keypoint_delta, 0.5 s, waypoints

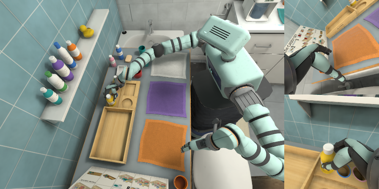R -295 803 441, -21 75 -62, -96 -4 28, 39, tips 13 9 105, 18 61 105, 4 61 105. L 153 750 131, 0 100 0, 98 0 18, 81, tips 13 10 103, 18 -89 104, 3 -89 105. Base. Camera 1693, -10 86 49, 99 11 0

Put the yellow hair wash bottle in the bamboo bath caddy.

R499500500506500498497500501t500497500i500503500m500503500 L500500500 B500500500
